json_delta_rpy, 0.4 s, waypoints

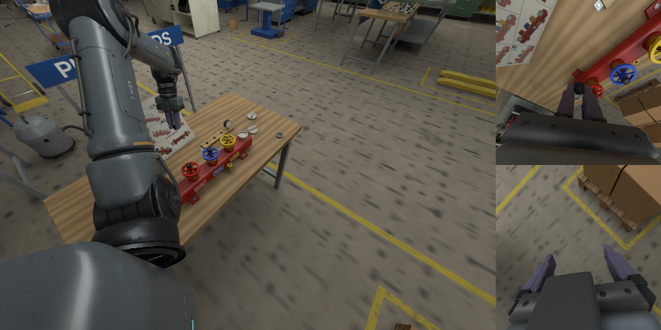R 348 -219 848, 48 1 -88, 0 -100 0, 94. L 34 747 1095, -11 -28 -95, 93 -37 0, 19. Base. Head 75 52. Camera 180 73 1594, 16 60 -78, 96 -26 0

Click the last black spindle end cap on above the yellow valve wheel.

{"right": {"position": {"x": 0.3, "y": -0.7, "z": -0.4}, "rotation": {"roll": -0.1, "pitch": 0.0, "yaw": 0.0}}, "left": {"position": {"x": 0.3, "y": -0.6, "z": -0.3}, "rotation": {"roll": 0.2, "pitch": -0.1, "yaw": -0.7}, "grip": 0.00}, "base": {"forward": -10.7, "left": 24.1, "turn_left": -11.7}, "head": {"pan": -0.1, "tilt": 0.0}}
